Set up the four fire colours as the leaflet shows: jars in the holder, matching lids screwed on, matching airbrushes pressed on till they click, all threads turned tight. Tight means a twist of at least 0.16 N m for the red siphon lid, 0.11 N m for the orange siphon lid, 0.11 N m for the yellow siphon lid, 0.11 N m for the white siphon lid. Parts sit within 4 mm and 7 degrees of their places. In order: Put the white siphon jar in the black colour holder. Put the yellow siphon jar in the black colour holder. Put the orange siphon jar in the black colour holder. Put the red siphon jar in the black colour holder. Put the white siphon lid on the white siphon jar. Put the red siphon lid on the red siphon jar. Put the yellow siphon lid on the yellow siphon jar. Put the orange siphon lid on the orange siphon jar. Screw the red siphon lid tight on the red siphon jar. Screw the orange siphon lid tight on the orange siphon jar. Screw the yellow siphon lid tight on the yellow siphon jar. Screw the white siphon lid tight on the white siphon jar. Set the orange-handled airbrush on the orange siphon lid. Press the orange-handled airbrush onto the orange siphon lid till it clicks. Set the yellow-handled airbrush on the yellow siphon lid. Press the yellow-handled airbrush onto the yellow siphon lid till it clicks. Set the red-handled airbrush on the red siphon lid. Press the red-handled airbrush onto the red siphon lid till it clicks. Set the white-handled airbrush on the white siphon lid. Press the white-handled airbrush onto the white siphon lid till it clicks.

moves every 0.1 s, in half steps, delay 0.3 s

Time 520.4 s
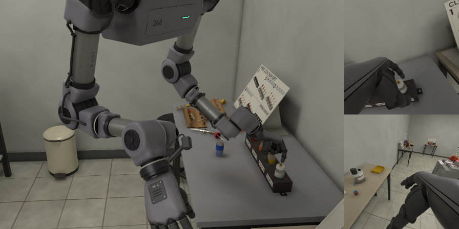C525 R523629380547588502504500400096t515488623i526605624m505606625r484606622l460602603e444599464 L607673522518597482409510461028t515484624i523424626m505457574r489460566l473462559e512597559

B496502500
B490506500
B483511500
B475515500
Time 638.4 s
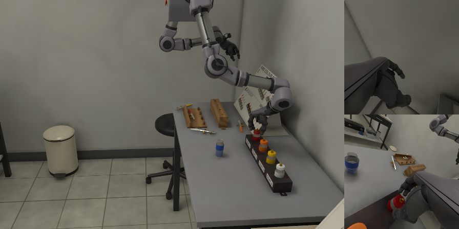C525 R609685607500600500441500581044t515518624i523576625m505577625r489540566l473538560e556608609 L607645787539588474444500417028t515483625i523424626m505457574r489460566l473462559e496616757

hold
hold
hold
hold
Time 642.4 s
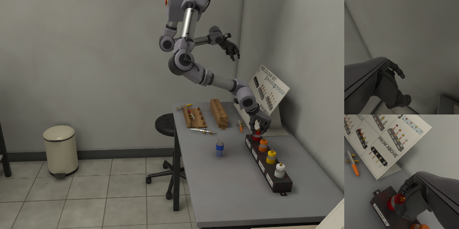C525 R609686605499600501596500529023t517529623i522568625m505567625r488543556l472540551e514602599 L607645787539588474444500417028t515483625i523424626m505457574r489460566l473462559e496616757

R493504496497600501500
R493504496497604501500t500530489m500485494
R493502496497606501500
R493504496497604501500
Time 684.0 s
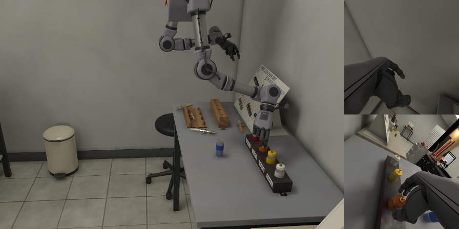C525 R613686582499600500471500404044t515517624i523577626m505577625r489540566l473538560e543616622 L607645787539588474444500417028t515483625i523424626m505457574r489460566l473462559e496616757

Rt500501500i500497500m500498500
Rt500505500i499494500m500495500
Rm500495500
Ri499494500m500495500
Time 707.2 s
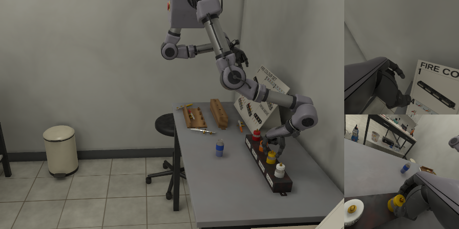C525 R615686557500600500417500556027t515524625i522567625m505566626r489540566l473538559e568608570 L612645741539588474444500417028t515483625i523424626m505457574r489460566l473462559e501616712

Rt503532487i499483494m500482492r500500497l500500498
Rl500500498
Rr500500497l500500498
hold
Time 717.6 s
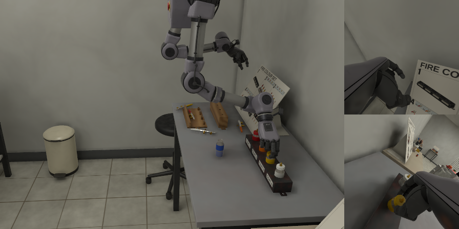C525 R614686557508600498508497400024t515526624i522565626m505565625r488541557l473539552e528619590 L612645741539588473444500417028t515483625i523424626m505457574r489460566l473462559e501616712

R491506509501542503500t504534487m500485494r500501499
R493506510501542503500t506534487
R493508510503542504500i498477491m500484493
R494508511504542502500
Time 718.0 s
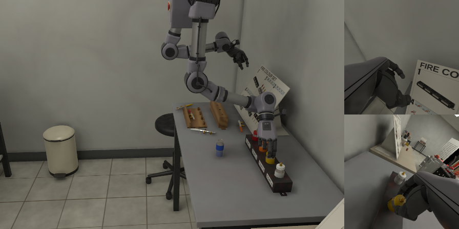C525 R614686558509599495482496402023t513527624i522565626m505565625r488542556l472540551e535619593 L613645740539588473444500417028t515483625i523424626m505457574r489460566l473462559e501616712

R493508512504542502500
R493508512504542502500
R495508513504542502500t510533487
R496508516504542502500
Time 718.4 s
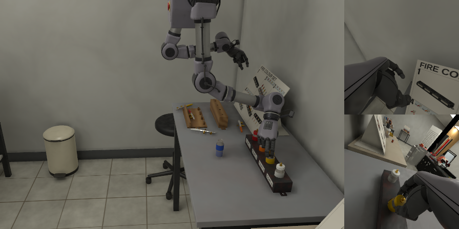C525 R614686557507599493454497411023t511527624i522564626m505566625r488543556l472540551e543620594 L613645740539588473444500417028t515483625i523424626m505457574r489460566l473462559e501616712

R498506512505534503500
R503504504509518505500
R506502497512506507500
R507500492512502507500
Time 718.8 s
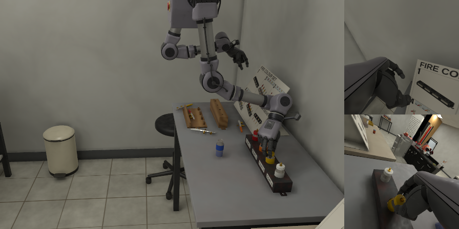C525 R614686558505600492432497426023t515527624i522565626m505565625r488543556l472540551e551619594 L612645740539588473444500417028t515483625i523424626m505457574r489460566l473462559e501616712

R507500492511502506500t502517495i499488496m500492497
Rt498500500i500500501m500501500
Ri500501500
Rt499500500i500501500m500502500
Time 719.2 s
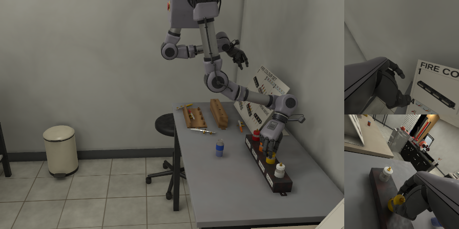C525 R615686557500600499430499428023t517526624i522565626m505564625r488543556l472540551e555618590 L612645741539588473444500417028t515483625i523424626m505457574r489460566l473462559e501616712

R500500500i500501499
Rt500500499m500501500
Rt500496499i500505499m500505500r500500501
Rt500493499i501510499m500509500r500498505l500499504
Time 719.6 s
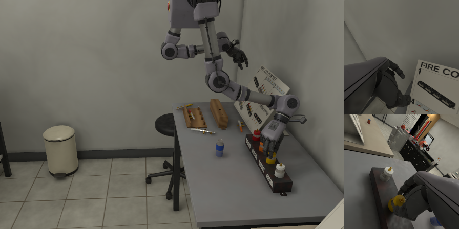C525 R615686557500600500430500428028t515524625i522567626m505567625r488543556l472540551e556617590 L612645741539588474444500417028t515483625i523424626m505457574r489460566l473462559e501616712

Rt500492500i501510499m500510500r500497506l501498505
Rt500496501i501505500m500505500r500498507l500498506
Rr500499505l500499504
Rr500500504l500500503
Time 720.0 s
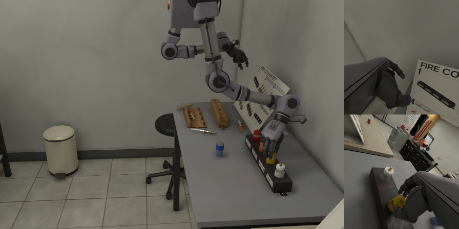C525 R615686557500600500430500428042t515518624i523576625m505575625r489541560l473539554e556617590 L612645741539588474444500417028t515483625i523424626m505457574r489460566l473462559e501616712

Rl500500502
hold
hold
hold
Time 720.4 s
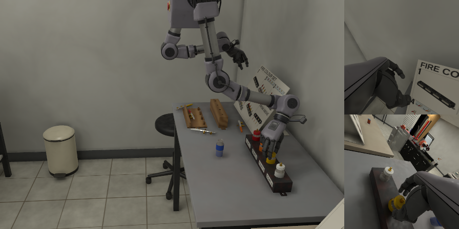C525 R615686557500600500430500428045t515517625i523577625m505577625r489540565l473538559e556617590 L612645741539588474444500417028t515483625i523424626m505457574r489460566l473462559e501616712

hold
hold
R500478500
R499454497
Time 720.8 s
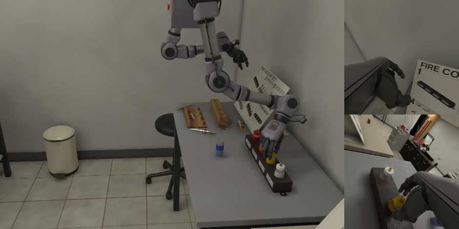C525 R615686557500600500430500428045t515517625i523577625m505577625r489540566l473538559e556617590 L612645741539588474444500417028t515483625i523424626m505457574r489460566l473462559e501616712

R502446480500498500500
R506450460500496500500
R508468430500492500500
R509488407500490500500
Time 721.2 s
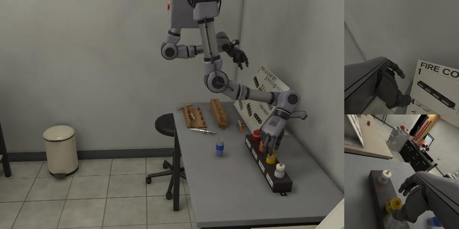C525 R615679555500600500430500428045t515517625i523577625m505577625r489540566l473538559e554617588 L612645741539588473444500417028t515483625i523424626m505457574r489460566l473462559e501616712

R507502406500490500500
R508510422500492500500
R504526450
R502538476
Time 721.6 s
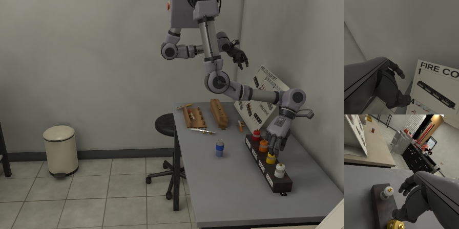C525 R617675538500600500435500424045t515517625i523577625m505577625r489540566l473538559e555614576 L612645741539588473443500417028t515483625i523424626m505457574r489460566l473462559e501616712

R500542496
R500540500
R500524500
hold
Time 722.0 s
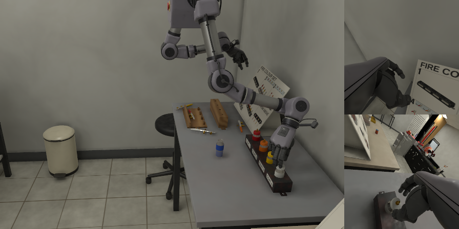C525 R618682532499600500437500423045t515517625i523577625m505577625r489540566l473538559e558613574 L612645741539588474444500417028t515483625i523424626m505457574r489460566l473462559e501616712

hold
hold
hold
hold
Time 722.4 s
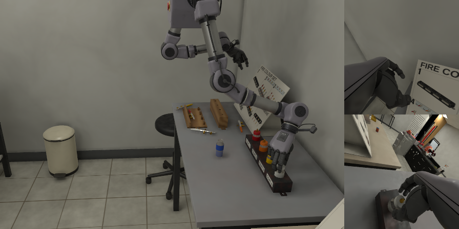C525 R618685531500600500437500423045t515517625i523577625m505577625r489540566l473538559e559613575 L612645741539588474444500417028t515483625i523424626m505457574r489460566l473462559e501616712

hold
hold
R502500501500496500500
R502500501500476500500
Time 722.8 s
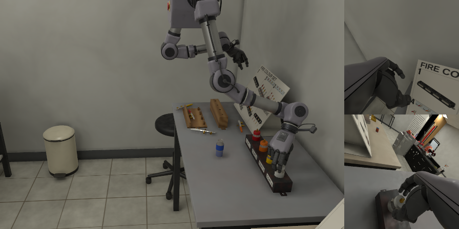C525 R618685531500600500437500423045t515517625i523577625m505577625r489540566l473538559e559613575 L612645741539588474444500417028t515483625i523424626m505457574r489460566l473462559e501616712

R499502502500454500500
R497502501500432500500
R498500499500418500500
R501500498501404498500
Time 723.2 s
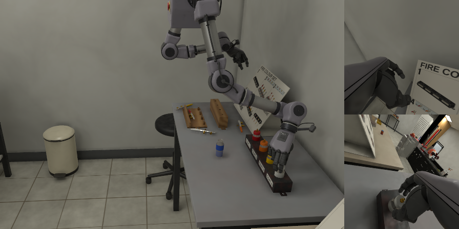C525 R618685532500600500451500413045t515517625i523577625m505577625r489540566l473538559e554614575 L612645741539588473444500417028t515483625i523424626m505457574r489460566l473462559e501616712

R500500500501400498500
R500500500501398498500
R498498499499400497500
R498498499501398498500
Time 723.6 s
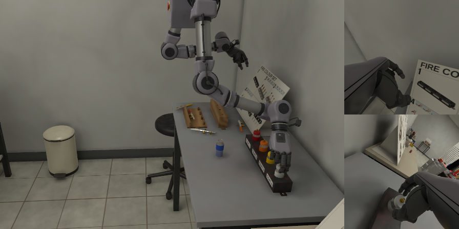C525 R618685532499600500514500401045t515517625i523577625m505577625r489540566l473538559e537614570 L612645741539588473443500418028t515483625i523424626m505457574r489460566l473462559e501616712

R498500499501400498500
R501498498501402498500
R500498500501406498500
R501498498501422498500
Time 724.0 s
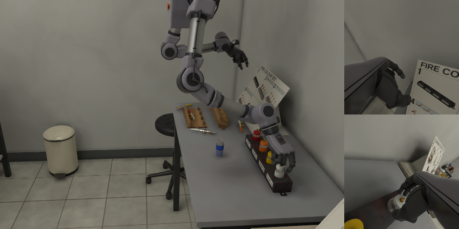C525 R617686532499600500576500435045t515517625i523577625m505577625r489540566l473538559e524607559 L612645741539588473443500418028t515483625i523424626m505457574r489460566l473462559e501616712

R501498498501440498500
R503498499503466499500
hold
hold
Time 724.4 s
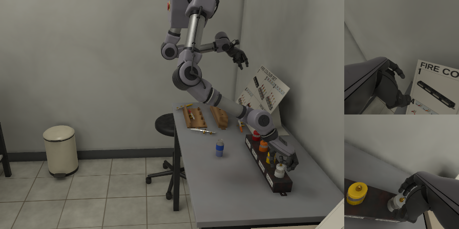C525 R617685532500600499599500487045t515517625i523577625m505577625r489540566l473538559e523599548 L612645741539588473444500417028t515483625i523424626m505457574r489460566l473462559e501616712

R498500499500500500500t500503500i500498500m500498500
Rt500506500i500495500m500495500
Rm500495500
Rt500506500i500495500m500495500
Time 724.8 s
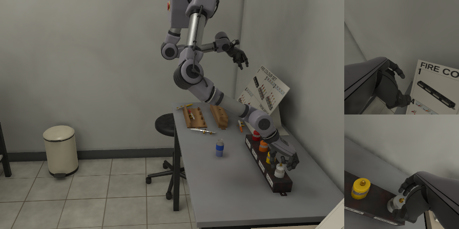C525 R618685532500600500600500493044t515517625i523576625m505576625r489540566l473538559e523598547 L612645741539588474444500417028t515483625i523424626m505457574r489460566l473462559e501616712

Rt500505500i500495500m500495500
Rt500505500i500495500m500495500
Rt500506500i499495500m500495500
Rt500501500i500499500m500495500
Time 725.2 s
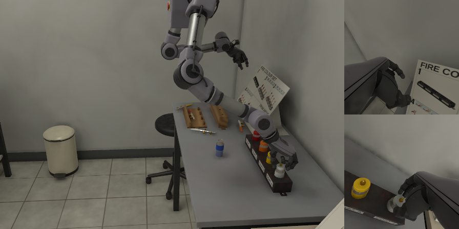C525 R618685532500600500600500493031t515524625i523570625m505570625r489540566l473538559e523598547 L612645741539588474444500417028t515483625i523424626m505457574r489460566l473462559e501616712

Rt501508498i500496499m500497499
Rt502521493i499490497m500492496r500500498l500500498
Rt503533487i499485495m500487494r500500497
Rt504535486i499482494m500485493l500500497
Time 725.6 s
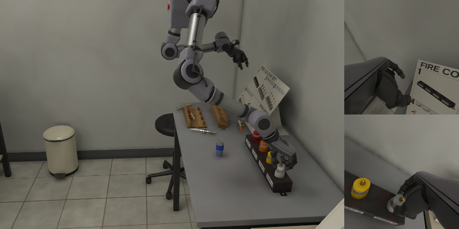C525 R618685532500600500600500493027t515525625i522568626m505566626r489540566l473538559e523598547 L612645741539588473444500417028t515483625i523424626m505457574r489460566l473462559e501616712

Ri498481494m500484494r500500497
Rt505532487r500500497l500500498
Rl500500498
Rm500485493r500500497l500500498
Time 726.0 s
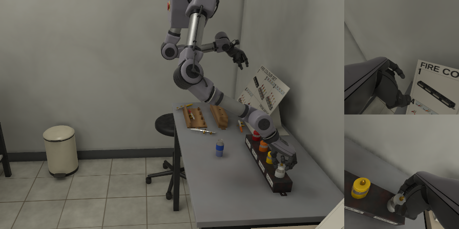C525 R618685532500600500600500493023t514529624i522568625m505566625r489540562l473538556e523598547 L612645741539588474444500417028t515483625i523424626m505457574r489460566l473462559e501616712

hold
Rr500501497l500501498
hold
R493502496
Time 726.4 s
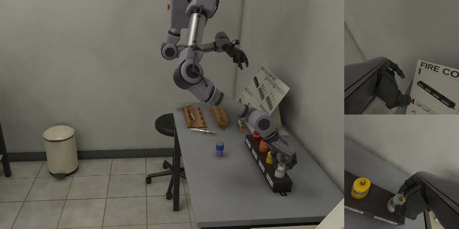C525 R618685532500600500600500493023t514528624i522568625m505565625r489540559l473538554e523598547 L612645741539588474444500417028t515483625i523424626m505457574r489460566l473462559e501616712

R487504495500506500500t505533486r500501499l500501498
R487504495500526500500
R493504501500550500500
R494504503501572503500r500501499l500501499
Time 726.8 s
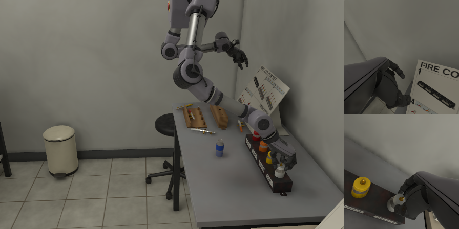C525 R616685531500600500600500491023t515528624i522568625m505565625r488541557l473539552e522598547 L612645741539588473444500417028t515483625i523424626m505457574r489460566l473462559e501616712

R495504504501586503500
R495504504499598502500
R495504504498606499500
R497504505499608502500
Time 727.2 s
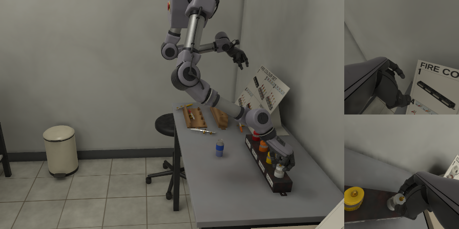C525 R616685531500600501585500448023t515529624i522568625m505565625r488542556l472540551e521604555 L612645741539588474444500417028t515483625i523424626m505457574r489460566l473462559e501616712

R497504505499606502500
R499504506499608502500
R499504506501610503500
R500502504501606503500
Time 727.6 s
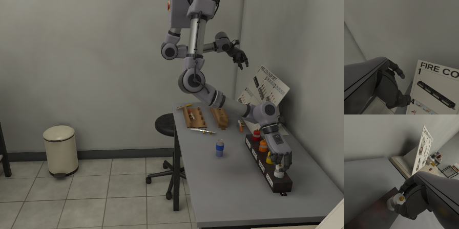C525 R616686532501600500527500404023t515529624i522568625m505565625r488543555l472540550e531613568 L612645741539588474444500417028t515483625i523424626m505457574r489460566l473462559e501616712

R500502504501606503500
R499502506501608503500
R500502504501608503500
R500502504501602503500
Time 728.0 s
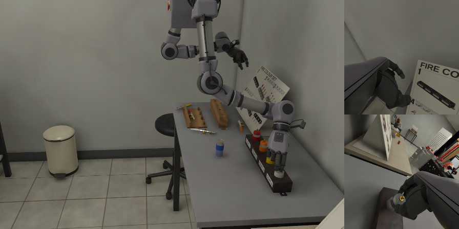C525 R616686532501600500451501413023t515529624i522568625m505565625r488543555l472540550e551615575 L612645741539588474444500417028t515483625i523424626m505457574r489460566l473462559e501616712

R500502504501596503500
R500502504502580501500
R501502503502562501500
R503500495502536501500
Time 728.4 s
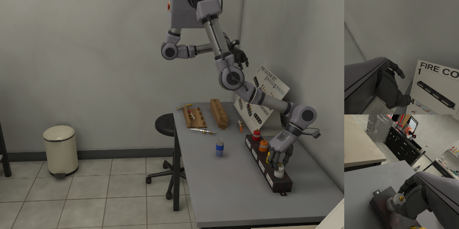C525 R617686533501600499405500470023t515529624i522568625m505565625r488543555l472540550e572608573 L612645741539588474444500417028t515483625i523424626m505457574r489460566l473462559e501616712

R504498488t504525492i499485496m500489496
R503498490t501509498i500495499m500496499
Rt500499500i500501500m500501500
hold
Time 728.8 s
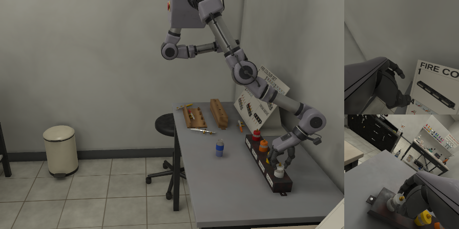C525 R617686532500600500400500499023t515529624i522568625m505565625r488543555l472540550e581603571 L612645741539588474444500417028t515483625i523424626m505457574r489460566l473462559e501616712

Ri500501500
Rt500500499i500501500m500500499
Rt500498500i500503500m500502500
Rt500493500i501506500m500507500r500499503l500499503
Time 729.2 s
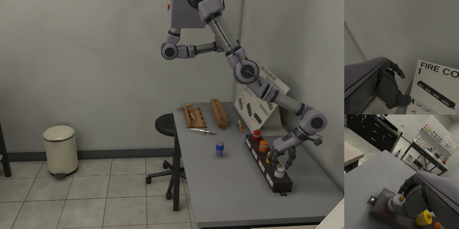C525 R617686532500600500400500499027t515526625i522570626m505567625r488543555l472540550e581602571 L612645741539588474444500417028t515483625i523424626m505457574r489460566l473462559e501616712

Rt500490500i501508500m500512500r500498506l500499504
Rt500493500i500505500m500508500r500497507l500499504
Ri500501500m500502500r500499506l500499505
Rr500500505l500499504
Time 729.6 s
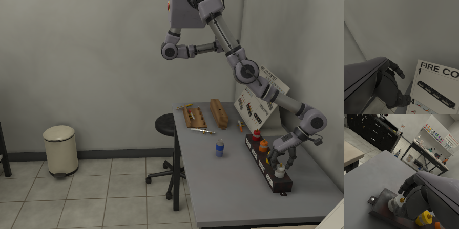C525 R618686532500600500400500499039t515520624i523575626m505574625r488541558l472539553e581602571 L612645741539588474444500417028t515483625i523424626m505457574r489460566l473462559e501616712

R500500500500496500500l500499504
R500500500500476500500r500500502
R500502500500452500500
R499502502500426500500
